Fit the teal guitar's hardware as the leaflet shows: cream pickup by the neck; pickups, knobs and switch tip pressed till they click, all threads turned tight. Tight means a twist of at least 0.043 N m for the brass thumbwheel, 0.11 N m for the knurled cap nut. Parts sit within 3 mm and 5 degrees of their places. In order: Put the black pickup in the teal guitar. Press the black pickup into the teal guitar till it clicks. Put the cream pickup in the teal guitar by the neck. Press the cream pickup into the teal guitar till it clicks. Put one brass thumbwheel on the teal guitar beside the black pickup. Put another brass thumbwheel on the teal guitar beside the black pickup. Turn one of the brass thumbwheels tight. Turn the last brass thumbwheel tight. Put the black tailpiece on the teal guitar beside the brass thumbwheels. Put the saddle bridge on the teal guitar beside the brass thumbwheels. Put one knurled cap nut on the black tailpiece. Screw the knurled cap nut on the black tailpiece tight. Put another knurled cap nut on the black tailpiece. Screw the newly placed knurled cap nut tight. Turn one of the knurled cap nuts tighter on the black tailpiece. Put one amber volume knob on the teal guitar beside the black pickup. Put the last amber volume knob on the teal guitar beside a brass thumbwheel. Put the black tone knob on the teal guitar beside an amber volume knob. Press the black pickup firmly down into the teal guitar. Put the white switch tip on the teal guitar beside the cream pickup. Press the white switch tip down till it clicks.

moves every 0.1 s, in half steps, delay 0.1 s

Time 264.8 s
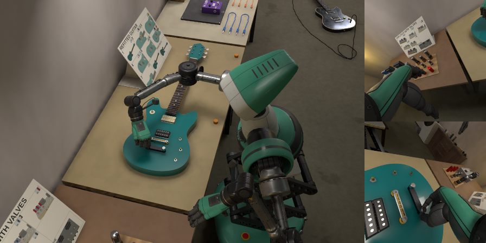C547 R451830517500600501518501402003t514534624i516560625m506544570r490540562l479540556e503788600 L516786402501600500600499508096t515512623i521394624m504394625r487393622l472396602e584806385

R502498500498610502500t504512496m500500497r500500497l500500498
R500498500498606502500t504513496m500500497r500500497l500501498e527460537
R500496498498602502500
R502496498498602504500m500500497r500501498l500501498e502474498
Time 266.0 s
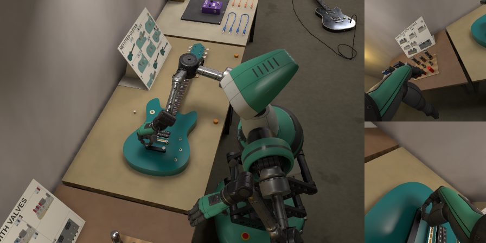C547 R452830518501600499409501542002t511536624i516559625m506545562r490542556l478542551e499776589 L516786402500600500600500508096t515512623i521394624m504394625r487393622l472396602e584806385

R497494494502620502500e495448381
R494492495502602504500e503458402
R494492497502560504500e503478442
hold
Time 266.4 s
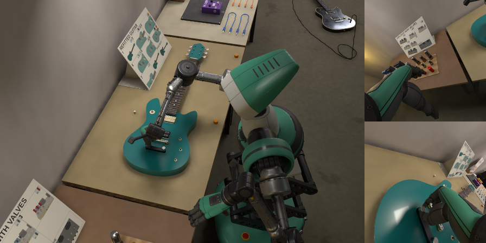C547 R453830517501600500464500593002t514536624i515561625m506545562r490543556l478542551e497768568 L517786402500600500600500508096t515512623i521394624m504394625r487393622l472396602e584806385

Rt508511496i502487496
hold
Rt506510497i501489497
Rt503505499i501496499
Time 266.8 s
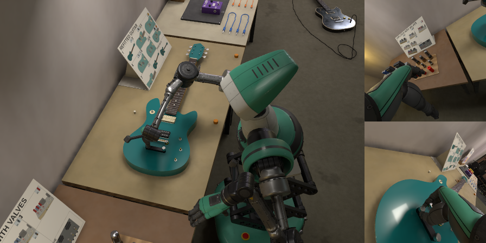C547 R453830517501600500473500596002t515536624i515561626m506545562r490543556l478542551e497767566 L516786402500600500600500508096t515512623i521394624m504394625r487393622l472396602e584806385

R492494499500498502500t500501500i500501500
R492494499500494502500t500499500i500501500
R494494499500490502500t501499500i500502500
R496496500500454502500t501499499i500502499
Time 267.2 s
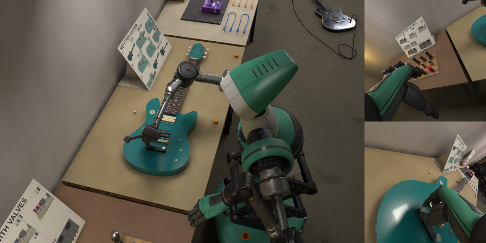C547 R452830517501600500469500595006t514533625i515563626m506545562r490543556l478542551e497767566 L516786402500600500600499508096t515512623i521394624m504394625r487393622l472396602e584806385

R498498502500410500500t501496499i500504499m500500501e512476569
R500500502500382498500t501493500i500504500m500500502r500499502l500499501
R502500502500374498500i500501500m500499507r500498506l501498505e526484611
R502502502500372498500t500497500r500498504l500498504
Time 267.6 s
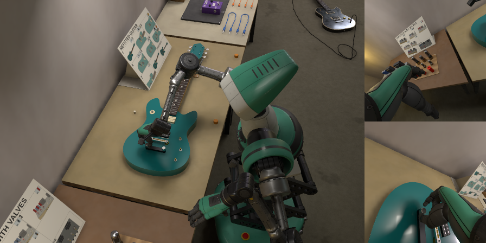C547 R452829517501600500421500561013t515528624i515567625m506545564r490542557l478541552e499763577 L516786402500600501600500508096t515512623i521394624m504394625r487393622l472396602e584806385

R502500502500372500500m500497505r500498506l501499506e538506612
R502502500500376498500t500501500m500499504r500499505
R500500500498382498500m500499503l501499504
R500500502498390498500r500500502
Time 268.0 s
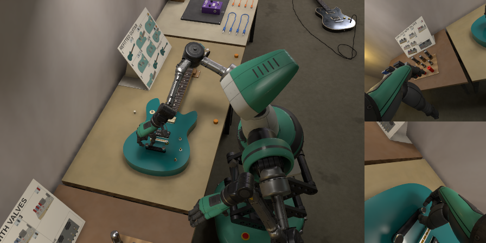C547 R452830517501600501405501469013t515527624i515566625m507542572r490540565l479539559e508766602 L516786402500600500600499508096t515512623i521394624m504394625r487393622l472396602e584806385

R500500502498400500500m500501502r500500501e518532544
R500500502498406500500
R498500500498408498500
R500504500498408496500m500501501e482574496
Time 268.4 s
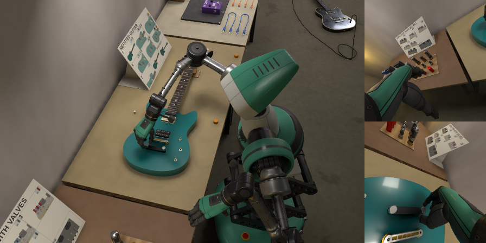C547 R452829517499600501438500421013t515528625i515566625m507543573r490540566l479539560e510771608 L516786402500600500600500508096t515512623i521394624m504394625r487393622l472396602e584806385

R500502498498408496500e474592480
R500504500498398496500
R500500500500386498500t500502500
R502500498500378498500t500505500i500496500
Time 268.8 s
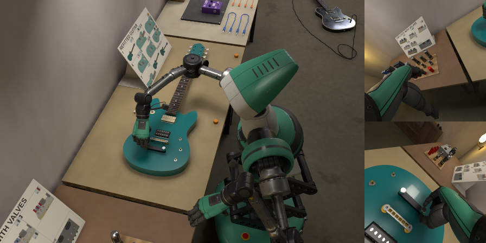C547 R451829518499600501511501401012t515528625i515566625m507544574r490540566l479539560e503787600 L516786402500600500600500508096t515512623i521394624m504394625r487393622l472396602e584806385

R504498496500376496500t500505500
R502498498500410496500t500505500i500496500
R502500498500454498500t500505500i500496500
R502500500502486500500t499501499i500495500
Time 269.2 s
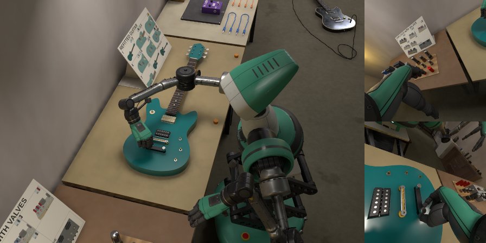C547 R452829517500600499567499425007t516531625i515563626m507544574r490540566l479539560e497789584 L516786402501600500600499508096t515512623i521394624m504394625r487393622l472396602e584806385

Ri501494500
R500502500502532500500t500506499i501496499e509494535
R498502500502578502500t500511498i501495498m500500499r500500499l500501499
R498502504500610502500t501516496i501492496m500500497r500500497l500500497
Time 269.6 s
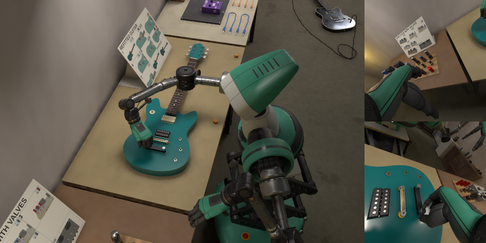C547 R452829517500600501549501413005t515532625i516559625m507544574r490540566l479539560e499788590 L516786402501600501600499508096t515512623i521394624m504394625r487393622l472396602e584806385

R500502502498618502500t502516495i502489496l501500497e545488600
R500500500498614502500i502488496m500500497r500500497l501500497
R500498500498610502500t503513496m500500497r500500497l501501497
R500498500498606502500m500500497r500500497
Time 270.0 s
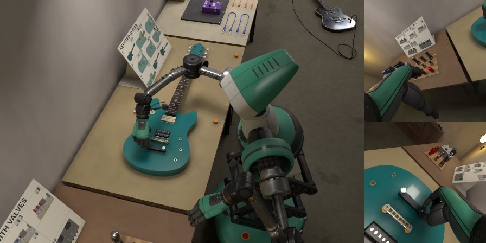C547 R452830517500600501482501402003t514534624i516559625m507544571r490540562l479539556e505786604 L516786402500600500600500508096t515512623i521394624m504394625r487393622l472396602e584806385

R500498500498600504500e518460522
R500498498500600504500i501488496m500500497r500501497l500500498
R500496498500604502500e489486483
R500496498500610502500i501489496m500500497l500500498
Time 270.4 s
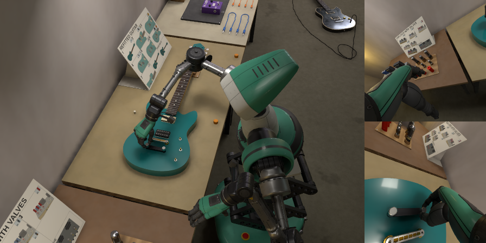C547 R452830517501600500417500444003t514534624i516560625m507544567r491541558l479540553e508779608 L516786402501600500600499508096t515512623i521394624m504394625r487393622l472396602e584806385

R500496498500614502500m500500497r499501498l500501498
R500494498502616502500e461482424
R500494498502618502500t507513496m500501498e458476404
R500494498502618502500t511513496r500502499l500501499e463474396
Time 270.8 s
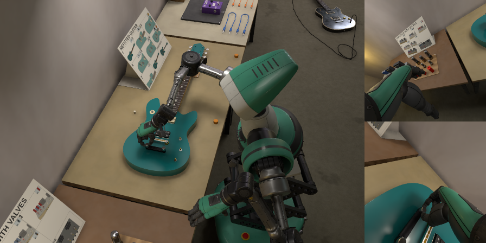C547 R452830518501600499402501519002t507535624i516559625m507545564r490541556l479541551e501777595 L516786402500600500600500508096t515512623i521394624m504394625r487393622l472396602e584806385

R501494494502618502500i502488496e469478393
R501494494502618502500e480462386
R499494494502618502500e493446381
R496492496502608502500e501454396
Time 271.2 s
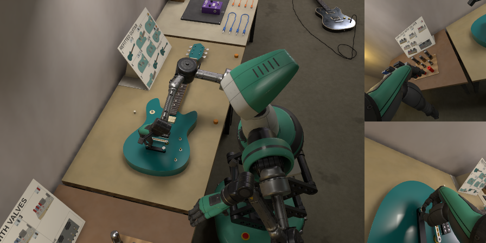C547 R452830518500600499438501578002t512535624i516560625m507545563r490543556l478542551e497773580 L516786402500600500600500508096t515512623i521394624m504394625r487393622l472396602e584806385

R496492496502568502500e504474434
R496492498502528500500
Rt509512497i502489496
hold
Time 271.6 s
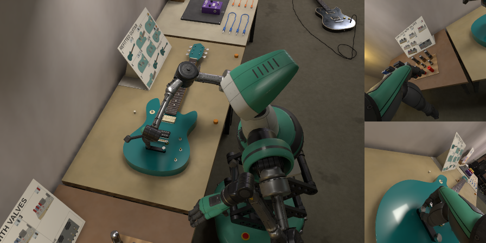C547 R452830517500600500474500597003t513535624i516560625m507545563r490543556l478542550e497767566 L516786402500600500600499508096t515512623i521394624m504394625r487393622l472396602e584806385

Rt508511497i502488496
Rt504506498i501494498
Rt499500500i500500501
Rt499499500i500501500
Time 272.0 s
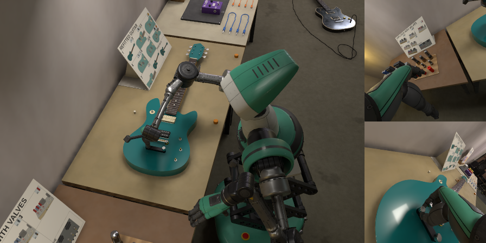C547 R452830517500600500474500597004t512534624i515561626m507545563r490543556l478542550e497767566 L516786402500600500600500508096t515512623i521394624m504394625r487393622l472396602e584806385

Rt500499500i500501500
Rt501498499i500501499
Rt501497499i500503499
Rt502492500i500508500m500500503r500499502l500499501
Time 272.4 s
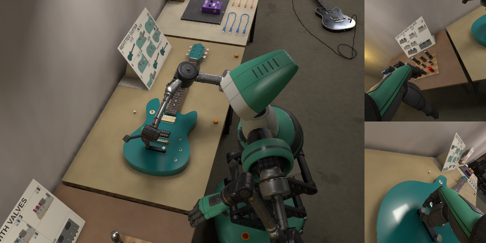C547 R452830517500600500474500597008t512531624i515563625m507545563r490543556l478542550e497767565 L516786402500600500600499508096t515512623i521394624m504394625r487393622l472396602e584806385

Ri500506500m500499506r500498506l501498505
Rt502496500i500503500r500499504l500499504
Rt501499500m499500506r500497504l501499506
R500484500m499500505r500498504
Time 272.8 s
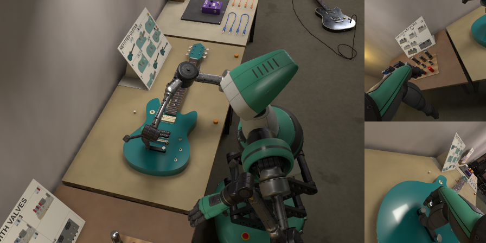C547 R452829517500600500474500597017t514525624i515569625m507544569r490541560l478540555e497767565 L516786402501600500600499508096t515512623i521394624m504394625r487393622l472396602e584806385

R500460500500498500500m500500502l501499504e508476501
R500446500500478500500m500500502l500500502e517452512 Le502498500
R500446500500450500500r500500502l500500501e523444536
R502466502500426498500t501500500r500501501e519460556
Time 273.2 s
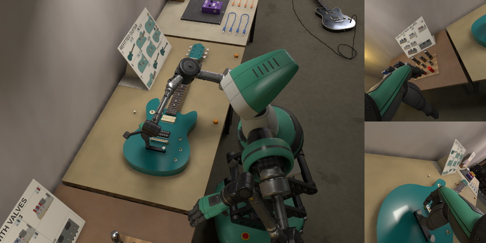C547 R452821517500600500459500591017t514525624i515569625m506544573r490539565l479539559e500760568 L516786402501600500600499508096t515512623i521394624m504394625r487393622l472396602e584806385

R500480502500412498500m500499501r500501501e517476574
R500496502500408498500e515492578
R500500500500406500500m500500501r500500501
R500500500500408500500
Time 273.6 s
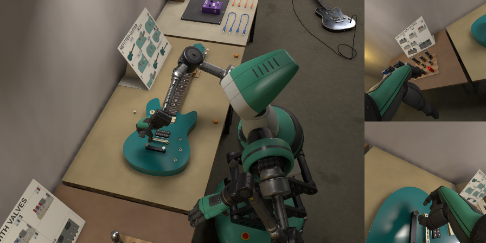C547 R452819517500600500413500550017t515525624i515569625m506543574r490540566l479539559e504757583 L516786402501600501600499508096t515512623i521394624m504394625r487393622l472396602e584806385

R500500500500408500500
R500500502500408498500
R500500502500410498500
R500502502498422498500
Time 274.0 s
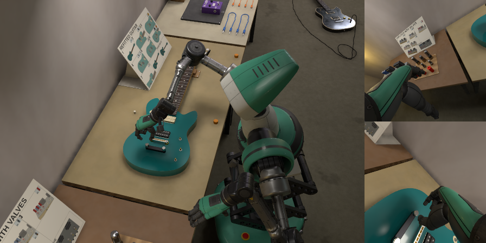C547 R452819517500600501401500488017t515525624i515569625m506544574r490540566l479539559e508762599 L516786402500600501600500508096t515512623i521394624m504394625r487393622l472396602e584806385

R500502500498438500500e516524544
R500502500498454500500
R500500500500468500500
R498500502500480498500
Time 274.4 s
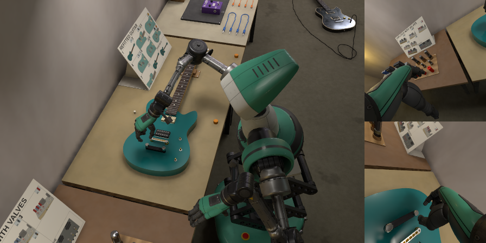C547 R452819517499600500411500455017t515525624i515569625m506544574r490540566l479539559e510766605 L516786402500600500600500508096t515512623i521394624m504394625r487393622l472396602e584806385

hold
hold
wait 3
Rt500498501i500502501m500500501
Rt500490502i501510502m499501512
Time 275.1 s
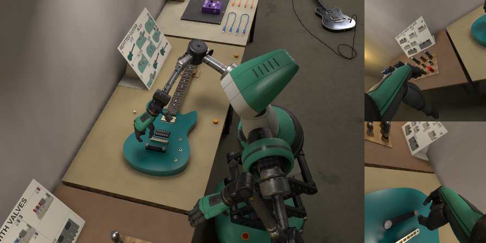C547 R452819517500600500413500451018t515524624i515570625m506544574r490540566l479539559e510766606 L516786402500600500600499508096t515512623i521394624m504394625r487393622l472396602e584806385

Rt500477502i504524502m498511534
Rt500473499i504527499m498540546
Rt500474497i506523497m500555535
Ri505513497m502548515
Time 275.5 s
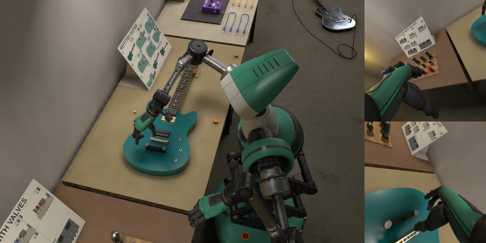C547 R452819517500600500413500451068t515500626i519596627m504568619r490540566l479539559e510766606 L516786402500600500600499508096t515512623i521394624m504394625r487393622l472396602e584806385

Rm502526501
Rm501510499
hold
R502498500500496500500t500508501i500497501m500496500
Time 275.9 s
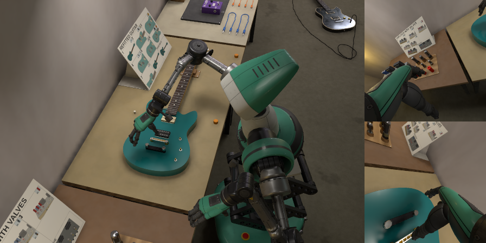C547 R452819517500600500413500451096t515488623i524605625m506606625r490540566l479539559e510766606 L516786402500600500600499508096t515512623i521394624m504394625r487393622l472396602e584806385

R502498500500484500500t500513501i500491501m500490500
R500500500500466500500t500515501i500488501m500487500
R500502500500446500500t500513500i500489499m500488500
R500500500500432498500t500513500i500491499m500488500e497526508
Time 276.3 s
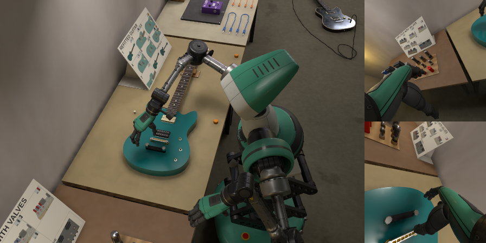C547 R452819517500600500425500434073t515505624i523592626m506592625r490540566l479539559e510769608 L516786402500600500600500508096t515512623i521394624m504394625r487393622l472396602e584806385

R500500502500422498500t500514500i500489500m500488500
R500500500500416498500t500514500i500487500m500488500
R500502500498414498500t500511500i500488500m500488500
R500502498498414498500t500509500i500488500m500488500e473530465
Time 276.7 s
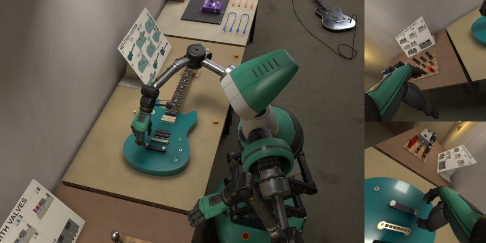C547 R452819517500600500471501404041t515521624i523577625m506577625r490540566l479539559e507776606 L516786402500600500600500508096t515512623i521394624m504394625r487393622l472396602e584806385

R500500500500414500500t500501500i500495500m500496500
R502498500500414500500t500503499i500498500m500498500r500500499
R502500500500414498500t500501500i500498500m500498500r499500500
R500502498500416498500t500503500i500495500m500495500
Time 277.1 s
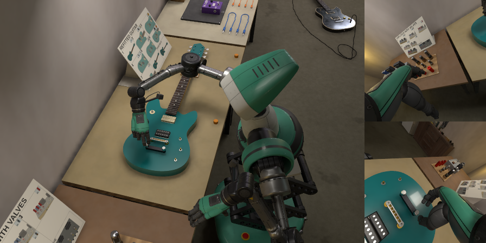C547 R452819517500600500530500405031t515525624i523571625m506570625r490540566l479539559e501781595 L516786402500600500600500508096t515512623i521394624m504394625r487393622l472396602e584806385

R500506498502424500500e473502423
R502512500502438500500t500504499i500498499m500498499
R502518502502462500500t500509498i500497499m500496499r501501498l500500498
R500522500502482500500t500501500i500499500m500499500r501500500l501500500
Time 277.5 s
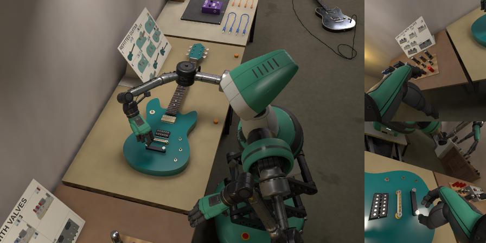C547 R452821517500600499567499426021t515530623i523566625m506566624r490540566l479539559e497782583 L516786402500600500600499508096t515512623i521394624m504394625r487393622l472396602e584806385

R500516502t500503500i500497500m500498500r500500499l500500499
R500508500t500495501i500501501m500502501r500500501l500500501
R500502500500500500500
hold
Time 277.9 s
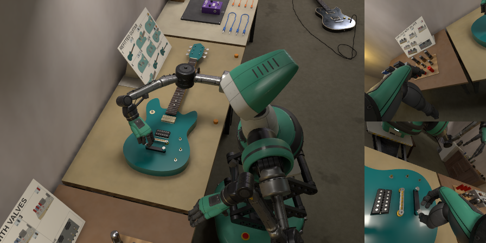C547 R452823517500600500569500427021t515530624i523565625m506565625r490540565l478539559e497783582 L516786402500600500600499508096t515512623i521394624m504394625r487393622l472396602e584806385

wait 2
R500504502
R500510502500502500500
R500514502
R502514500500504500500
